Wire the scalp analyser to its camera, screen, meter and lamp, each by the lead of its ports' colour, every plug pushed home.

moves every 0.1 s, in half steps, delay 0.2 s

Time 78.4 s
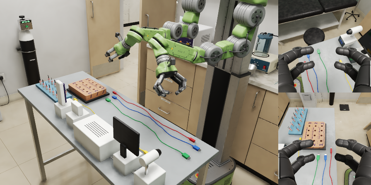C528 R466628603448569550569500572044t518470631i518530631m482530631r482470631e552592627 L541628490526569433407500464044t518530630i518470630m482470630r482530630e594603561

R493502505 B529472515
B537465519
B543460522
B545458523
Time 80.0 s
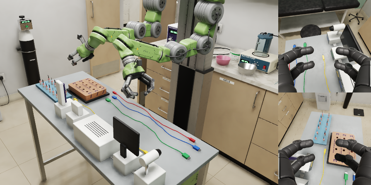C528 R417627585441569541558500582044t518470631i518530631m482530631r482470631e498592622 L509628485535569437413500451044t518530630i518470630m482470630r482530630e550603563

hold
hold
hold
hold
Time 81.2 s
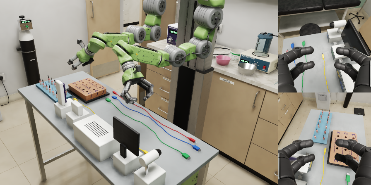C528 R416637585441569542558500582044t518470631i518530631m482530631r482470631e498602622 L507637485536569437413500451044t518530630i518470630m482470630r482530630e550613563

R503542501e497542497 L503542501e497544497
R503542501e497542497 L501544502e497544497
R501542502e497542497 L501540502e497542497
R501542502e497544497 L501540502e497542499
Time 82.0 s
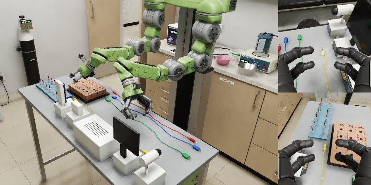C528 R416658585441569542558500582044t518470631i518530631m482530631r482470631e498621622 L507658485536569437413500451044t518530630i518470630m482470630r482530630e550632563

R501534502e497538497 L501532502e497538497
R501522502e497530497 L501522502e497530497
R503508501
hold
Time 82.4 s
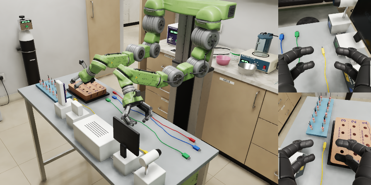C528 R416665585441569542558500582044t518470631i518530631m482530631r482470631e498629622 L507665485536569437413500451044t518530630i518470630m482470630r482530630e550640563

hold
L503502503
hold
R501500502 Lm500509504r500491504
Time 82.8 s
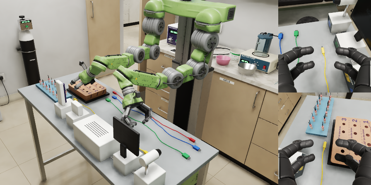C528 R416665585441569542558500582044t518470631i518530631m482530631r482470631e498629622 L507665485536569437413500451044t518530630i518470630m482470630r482530630e550640563

Lm500509505r500491505
Lm500509504r500491504
Lm500510504r500490504
Lm500510503r500494504
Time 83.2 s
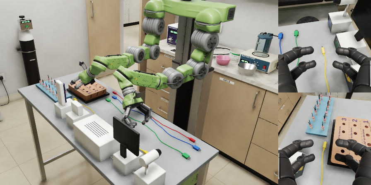C528 R416666585441569542558500582044t518470631i518530631m482530631r482470631e498629622 L507665485536569437413500451044t518530630i518470630m482478635r482522635e550640563

Lm500510503r500498504
Lm500506503r500503505
Lm500502504r500504505
Lm500498504r500505504
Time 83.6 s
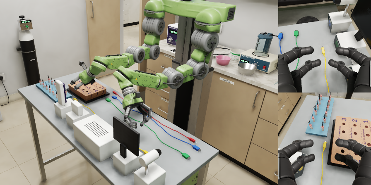C528 R416666585441569542558500582044t518470631i518530631m482530631r482470631e498629622 L507665485536569437413500451044t518530630i518470630m482488639r482519640e550640563

Lm500496505r500506504
Lm500495504
Lm500496503
hold
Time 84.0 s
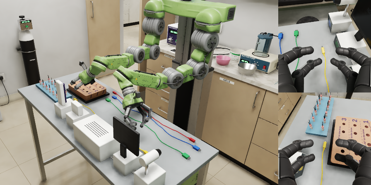C528 R416666585441569542558500582044t518470631i518530631m482530631r482470631e498629622 L507665485536569437413500451044t518530630i518470630m482485644r482525645e550640563

L504500499500498500500
L521518481500488500500
L537538464500474500500
L537556464500470500500
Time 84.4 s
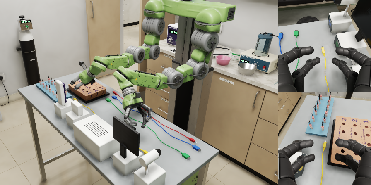C528 R416665585441569541558500582044t518470631i518530631m482530631r482470631e498629622 L510668483540569440416500445044t518530630i518470630m482482646r482526646e549640562

L528564474501474502500
L516564487501484502500
L507554497
L503544503
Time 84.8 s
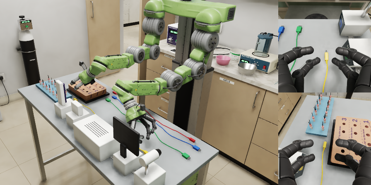C528 R416666585441569542558500582044t518470631i518530631m482530631r482470631e498629622 L515680477548570447426500433044t518530630i518470630m482482646r482526646e547642556

L501534502
L501520502
L501506502
hold
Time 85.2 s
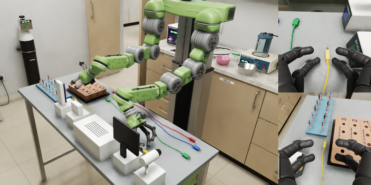C528 R416665585441569541558500582044t518470631i518530631m482530631r482470631e498629622 L515688478549570447426500432044t518530630i518470630m482482646r482526646e548645556

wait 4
L501498502
hold
hold
L501510502
L503522501
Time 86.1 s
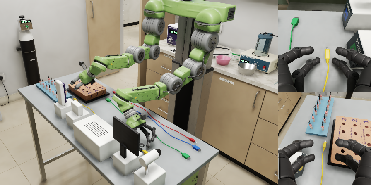C528 R416666585441569542558500582044t518470631i518530631m482530631r482470631e498629622 L515688478548570447426500433044t518530630i518470630m482482646r482526646e548645556

L503522501500498500500
L503514501
hold
L503510501500500500500m500501501r500501501
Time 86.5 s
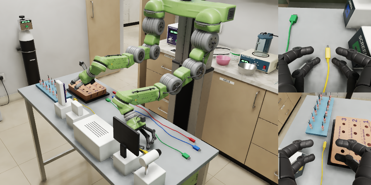C528 R416665585441569541558500582044t518470631i518530631m482530631r482470631e498629622 L515691477549570447427500432044t518530630i518470630m482481646r482526646e547646556

Lm500501501
Lm500502501
L503508501m500503501r500502501
L503504501
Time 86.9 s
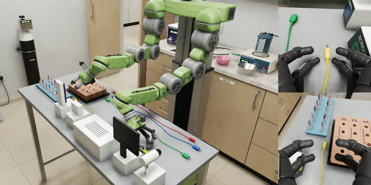C528 R416665586441569541558500582044t518470631i518530631m482530631r482470631e498629622 L515691477549569447426500432044t518530630i518470630m482481647r482526647e547646556

L503500501
L504500500m500500499r500500499
Lm500500498r500499499
Lm500499497r500498498
L503498503
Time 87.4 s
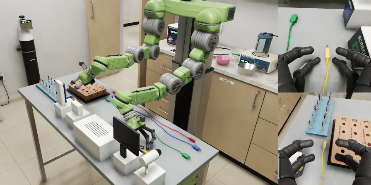C528 R416666585441569542558500582044t518470631i518530631m482530631r482470631e498629622 L515691477549570447427500432044t518530630i518470630m482483647r482527647e547646556

Lm500499500r500490499
Lm500500502r500492501
Lr500494501
Lr500498501
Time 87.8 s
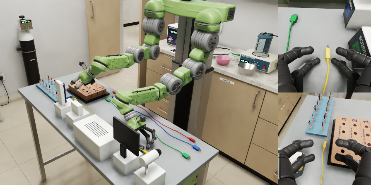C528 R416666585441569542558500582044t518470631i518530631m482530631r482470631e498629622 L515691478549570447427500432044t518530630i518470630m482482645r482521645e547646556

hold
hold
hold
hold
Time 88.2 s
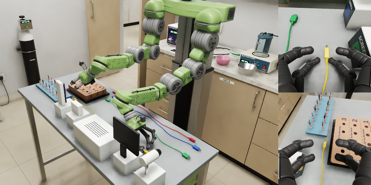C528 R416666585441569542558500582044t518470631i518530631m482530631r482470631e498629622 L515691478549570447427500432043t518529631i518470630m482482647r482518647e547646556

hold
hold
L501464502
L501436502
L501450502
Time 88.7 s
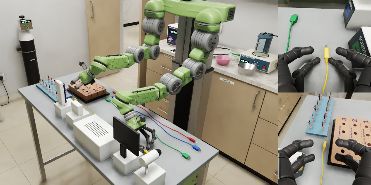C528 R416666585441569542558500582044t518470631i518530631m482530631r482470631e498629622 L515686477549570447426500432044t518530630i518470630m482482647r482518647e547645556

L503482503
hold
hold
hold
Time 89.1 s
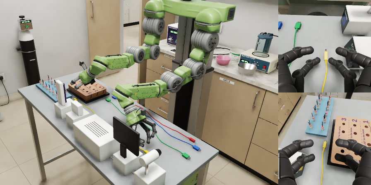C528 R416666585441569542558500582044t518470631i518530631m482530631r482470631e498629622 L515682478549570447427500432044t518530630i518470630m482482647r482518647e547643556

hold
L501498502r500507500
hold
hold
hold
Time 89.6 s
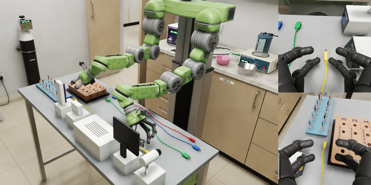C528 R416666585441569542558500582044t518470631i518530631m482530631r482470631e498629622 L515682478549570447427500432044t518530630i518470630m482482647r482521647e547643556

hold
hold
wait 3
L503518501
L504538500500498500500
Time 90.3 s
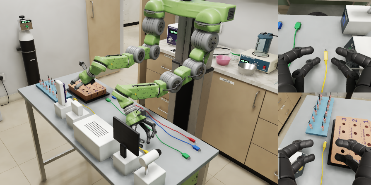C528 R416666585441569542558500582044t518470631i518530631m482530631r482470631e498629622 L515682477549570447427500432044t518530630i518470630m482482647r482524647e547643556

L503540501
L500530500
L501516502
L503504501
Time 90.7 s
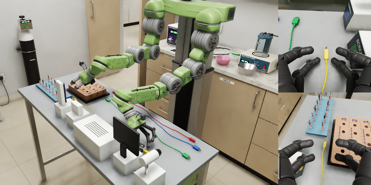C528 R416666585441569542558500582044t518470631i518530631m482530631r482470631e498629622 L515690477550569448427500431044t518530630i518470630m482482647r482524647e547645555

hold
hold
Lr500493500
hold
Lr500495500
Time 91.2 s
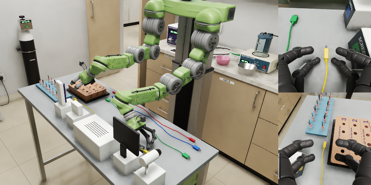C528 R416666585441569542558500582044t518470631i518530631m482530631r482470631e498629622 L515691477549570448427500431044t518530630i518470630m482482647r482523647e547646555

hold
hold
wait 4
L497498499
L495500498
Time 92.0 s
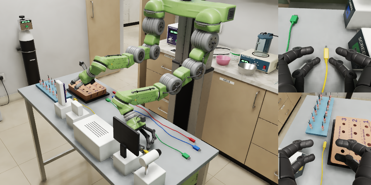C528 R416666585441569542558500582044t518470631i518530631m482530631r482470631e498629622 L515691477549570448427500431044t518530630i518470630m482482647r482518647e547646555

L497500497
hold
L500500500
hold
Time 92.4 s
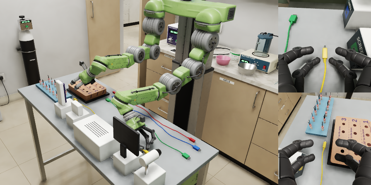C528 R416665585441569541558500582044t518470631i518530631m482530631r482470631e498629622 L514691477549570447427499431043t518529630i518470630m482482647r482518647e546645555

Lm500509500r500491500
Lm500522490r500478490
Lm500522490r500478490
Lm500517490r500483490
Lm500521488r500479488
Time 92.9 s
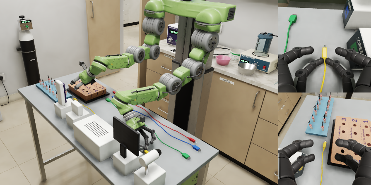C528 R416665585441569542558500582044t518470631i518530631m482530631r482470631e498629622 L514691477549570447427499432043t518529630i518470630m482492644r482509644e547645555

hold
L502500499501498497500
hold
hold
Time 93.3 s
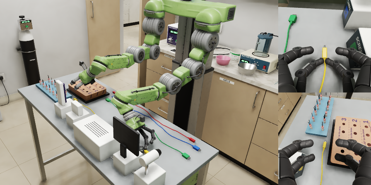C528 R416666585441569542558500582044t518470631i518530631m482530631r482470631e498629622 L514690477549569447427499431043t518529630i518470630m482492644r482509644e546645555

hold
R518500485 L515494500
R534502467500498500500e508506482 L530488501
R543504457e512512476 L547484499502500499500
R548506458500498500500 L557482497
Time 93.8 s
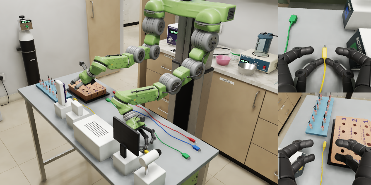C528 R419666582441569541557500582044t518470631i518530631m482530631r482470631e499630620 L517689477549569447427500431044t518530630i518470630m482492644r482509644e548646556

R547508460500498500500 L562484495
R544514464500498500500 L563486490499500498500
R539516468 L563488486
R534518472499498498500 L563490486
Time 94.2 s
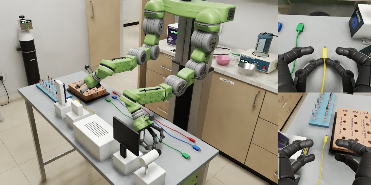C528 R429668572440569541556500583044t518470631i518530631m482530631r482470631e502630616 L530686475549570448427500432044t518530630i518470630m482492644r482509644e557650558

R531520475 L565492485500500500500
R530518478500498500500 L563494484
R527518481 L558494484
R522514485498498501500 L551494487
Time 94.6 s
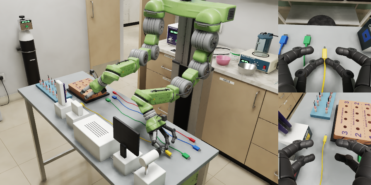C528 R435672567440569540555500583044t518470631i518530631m482530631r482470631e505631612 L541685471549570448427500432044t518530630i518470630m482492644r482509644e565652559

R514508492 L531496492
hold
R499500503
hold
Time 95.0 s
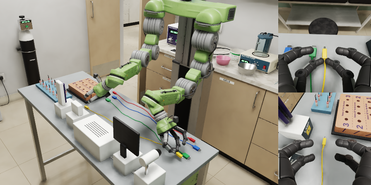C528 R439674564439569539555500584044t518470631i518530631m482530631r482470631e506632611 L550685469549570448427500432044t518530630i518470630m482492644r482509644e569654560

hold
hold
Rm500491505r500509505
hold
Rm500491504r500509504
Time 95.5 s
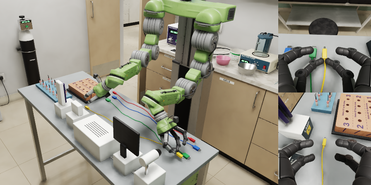C528 R439675564439569539555500584044t518470631i518530631m482529632r482471632e506632611 L550685469549570448427500432044t518530630i518470630m482492644r482509644e568654560

Rm500490504r500510504
Rm500490503r500510503
Rm500490503r500510503
Rm500495504r500505504
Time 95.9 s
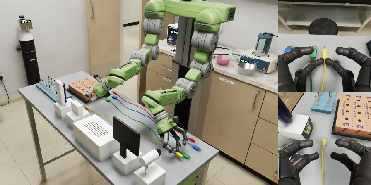C528 R438675564439569539555500584044t518470631i518530631m482519638r482481638e506632611 L550685469549570448427500432044t518530630i518470630m482492644r482509644e568654560

Rm500499504r500501504
Rm500503505r500497505
Rm500505505r500495505
hold
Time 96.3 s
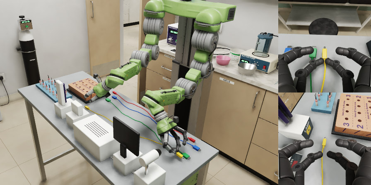C528 R438675564439569539555500584044t518470631i518530631m482514643r482486643e506632611 L550685469549570448427500432044t518530630i518470630m482492644r482509644e568654560

hold
R474520515500514500500 L497502499
R452542525500528500500e457510472 L495506493e496498495
R457554521499524498500 L492510490
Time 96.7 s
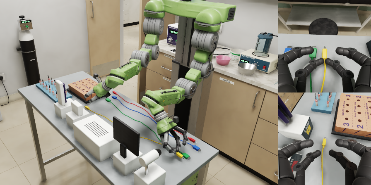C528 R437676565441569542558500582044t518470631i518530631m482518647r482482647e504632610 L550685468549570448427500432044t518530630i518470630m482492644r482509644e568654560

R477556511500514500500 L493512492
R492548507500508500500 L496512495
R502538506498502501500 L500514500
R503520503 L501514502
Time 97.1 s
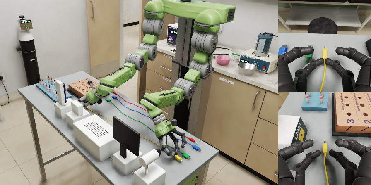C528 R430689568448569550569499573044t518470631i518530631m482518647r482482647e498635606 L548688466549570448427500432044t518530630i518470630m482492644r482509644e567653558

L499512503
L499508503500502500500
Rm500501500
hold
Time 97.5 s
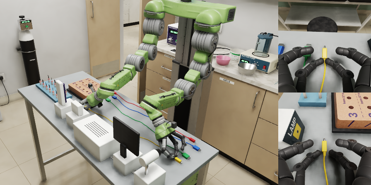C528 R431691568447569549568500573044t518470631i518530631m482518647r482482647e498637606 L548690466549570447427500432044t518530630i518470630m482492644r482509644e567654558

Rr500499500
Rm500492500r500509500
Rm500479491r500521491
Rr500519491
Rr500513492
Rm500488494
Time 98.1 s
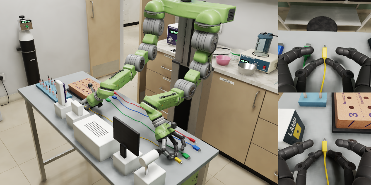C528 R431691568447570549568500573044t518470631i518530631m482509644r482492644e498637606 L548691466549570447426500432044t518530630i518470630m482492644r482509644e567654558

hold
Rr500512494
hold
hold
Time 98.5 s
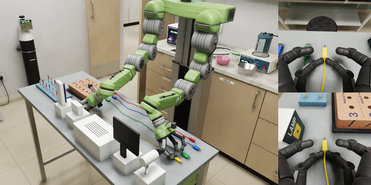C528 R431691568447569549568500573044t518470631i518530631m482509644r482491644e498637606 L548691466549570447426500432044t518530630i518470630m482492644r482509644e567654558

hold
Rm500481489r500519489
Rm500480488
Rr500520489
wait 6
R504468500 L495470504
R506434500500498500500 L488438509498502501500
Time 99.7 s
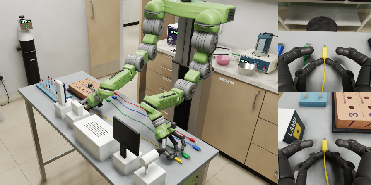C528 R431691568447569549568500573044t518470631i518530631m482509644r482491644e498637606 L548691466549570447426500432044t518530630i518470630m482492644r482509644e567654558

R506412500500488500500 L480412514498514501500
R504408505500474500500 L472404522500526500500
R497410510500460500500 L463404525500540500500
R491418516502452499500 L456416526500552500500
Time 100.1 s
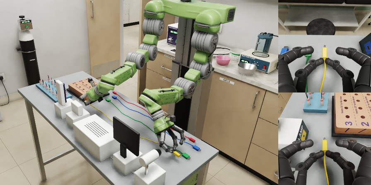C528 R431674567443570543560500580044t518470631i518530631m482509644r482491644e501632610 L543675468543570442420500440044t518530630i518470630m482492644r482509644e567650560

R482432524502448499500 L453432523499556498500
R473444530500446500500 L450444522499558498500
R467462532501446502500 L447460523500558500500
R467474532501446502500 L445474524500556500500
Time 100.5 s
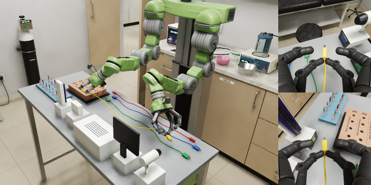C528 R428661570432570522531500595044t518470631i518530631m482509644r482491644e506635625 L534661472521569431404500471044t518530630i518470630m482492644r482509644e571649566

R468490534500446500500 L445490524500556500500
R470502533498446501500 L444502526500558500500
R481516523498446501500 L437516536501558502500
R495528509500446500500 L429530545499556503500
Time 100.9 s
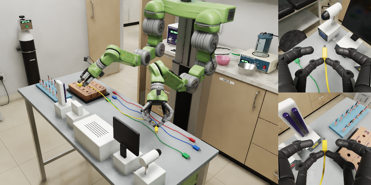C528 R421656576429570493491500600044t518470631i518530631m482509644r482491644e509640640 L521656477491570429401501514044t518530630i518470630m482492644r482509644e574651570

R505540496500448500500 L427544550501554502500
R513550489498450501500 L430552551500554500500
R521558481498452501500 L436558551501550502500
R524562478500458500500 L445564547501544502500
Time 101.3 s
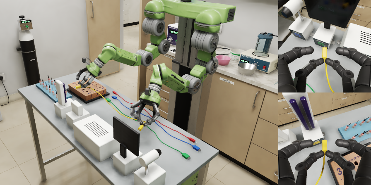C528 R420663576437570467453500588044t518470631i518530631m482509644r482491644e513646649 L505663487463570439415501552044t518530630i518470630m482492644r482509644e578655574

R516564487500474500500 L465568531501528502500
R506562498500488500500 L486564514501512502500
R501540502 L498542505
hold
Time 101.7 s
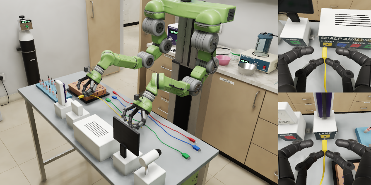C528 R424677572447570452433499574044t518470631i518530631m482509644r482491644e515650652 L495676495448569450431500573044t518530630i518470630m482492644r482509644e580660577

hold
hold
R489510494 L493510494500502500500
R476520488 L482520488500504500500
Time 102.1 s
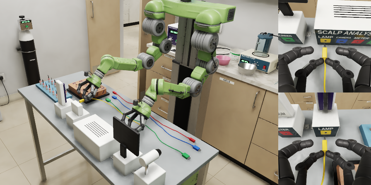C528 R424680572447570451432499573044t518470631i518530631m482509644r482491644e515651652 L494680496447569451432500573044t518530630i518470630m482492644r482509644e581661577

R476516488 L482516486
R485504489 L487504488
R490500491498502501500 L490498491500500500500
R491498493 L493498492
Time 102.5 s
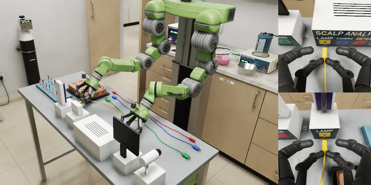C528 R419683570447570451432500573044t518470631i518530631m482509644r482491644e511651649 L491683493446569452433500574044t518530630i518470630m482492644r482509644e578661574

R490498491 L490498491
R489500489500500500500 L489500489
R490500491 L489500489
hold
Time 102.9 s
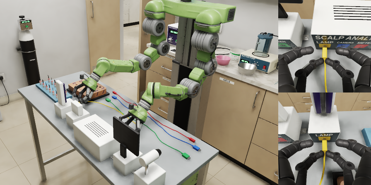C528 R418683568447569451433500574044t518470631i518530631m482509644r482491644e509651647 L489683491447570452433500574044t518530630i518470630m482492644r482509644e576660572

hold
hold
hold
hold
hold
